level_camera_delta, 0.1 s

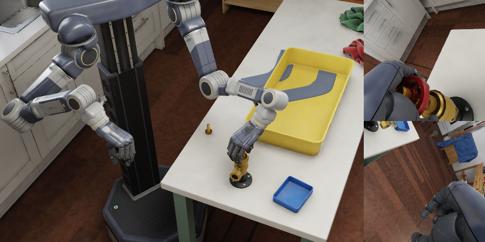R -268 1125 1063, -7 94 -33, 98 0 -21, 14, tips 15 26 125, 15 67 125, 6 44 74, -10 40 66, -21 39 60. L 121 1263 1207, 0 100 1, 90 0 43, 40, tips 15 -20 124, 21 -75 125, 4 -76 125, -13 -76 122, -28 -78 109. Base. Camera 1405, -5 67 74, 100 7 0

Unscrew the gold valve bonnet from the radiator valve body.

R500500500500500500499t500500500i500500500m500500500l500500500 L500500500499527501489t501488498i500507499m500504499r500505500l500506500 B500500500
